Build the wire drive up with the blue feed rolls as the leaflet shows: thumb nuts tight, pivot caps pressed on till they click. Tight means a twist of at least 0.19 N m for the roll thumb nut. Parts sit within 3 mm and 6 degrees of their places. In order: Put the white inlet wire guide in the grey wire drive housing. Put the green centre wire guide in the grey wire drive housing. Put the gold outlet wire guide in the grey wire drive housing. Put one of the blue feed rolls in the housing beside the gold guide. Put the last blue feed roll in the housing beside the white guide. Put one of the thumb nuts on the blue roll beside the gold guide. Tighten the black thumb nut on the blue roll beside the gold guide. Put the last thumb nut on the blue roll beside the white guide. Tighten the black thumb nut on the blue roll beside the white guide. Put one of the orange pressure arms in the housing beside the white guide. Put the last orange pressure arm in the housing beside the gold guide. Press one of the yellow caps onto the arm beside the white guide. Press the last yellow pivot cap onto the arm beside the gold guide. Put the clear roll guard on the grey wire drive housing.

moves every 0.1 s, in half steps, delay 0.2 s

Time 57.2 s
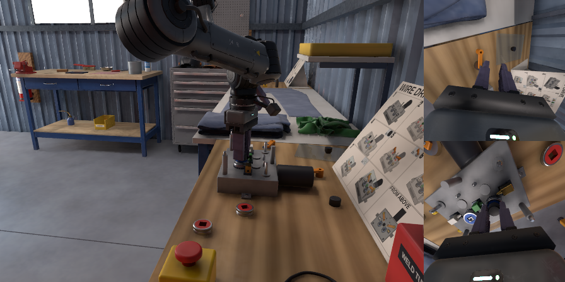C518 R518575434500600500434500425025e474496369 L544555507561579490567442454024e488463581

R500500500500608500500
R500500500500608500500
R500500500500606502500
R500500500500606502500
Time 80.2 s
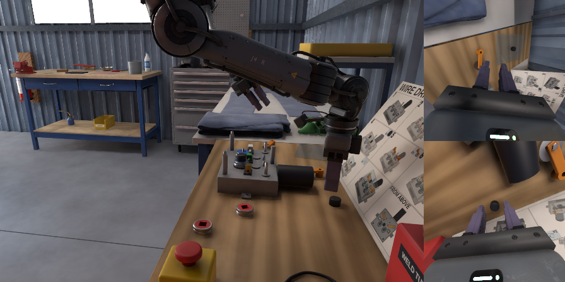C518 R569583404500600500537500593041e487495391 L544555507561579490567442454024e488463581

hold
hold
R502512500
R502524498500502498500
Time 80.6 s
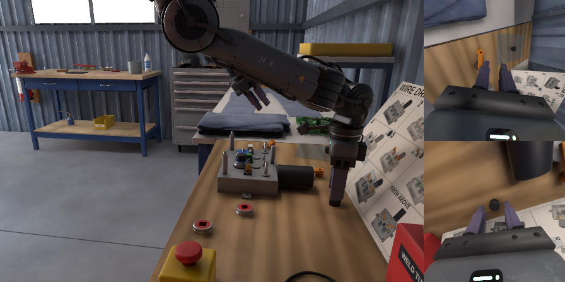C518 R570585403500600500533500594041e488495390 L544555507561579490567442454024e488463581

R502526500
R500520500500500500460
R502510500
hold
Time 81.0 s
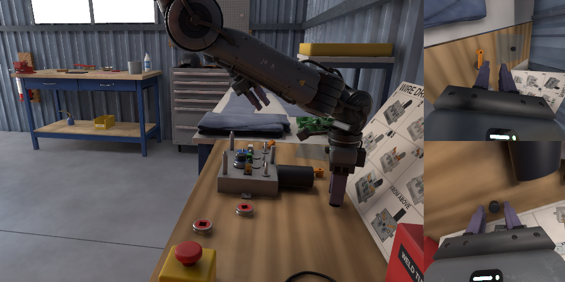C518 R570590403500600500534500594041e490494391 L544555507561579490567442454024e488463581

hold
hold
hold
R498496500500498500500
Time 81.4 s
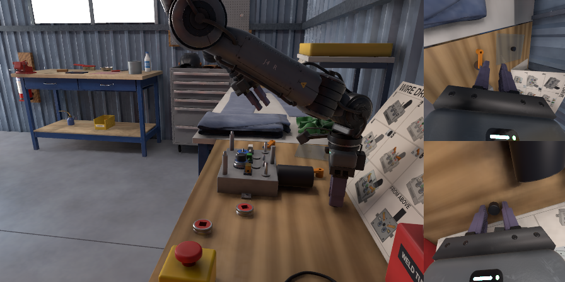C518 R570590403500600500533500594025e491494391 L544555507561579490567442454024e488463581

R493478505500492500500
R485456514500482500500
R468436531500462500500
R451426546500444500500
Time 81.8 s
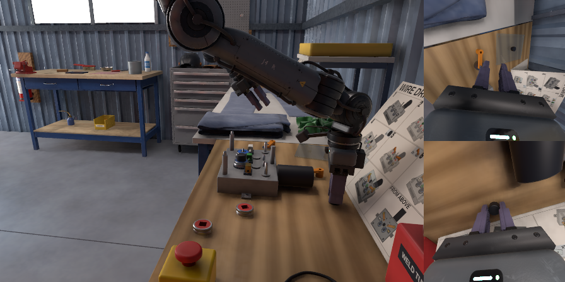C518 R569587404500600500529500596025e486495390 L544555507561579490567442454024e488463581

R441432555500432500500
R437440558500424502500
R436450562500422502500
R433458565500420502500
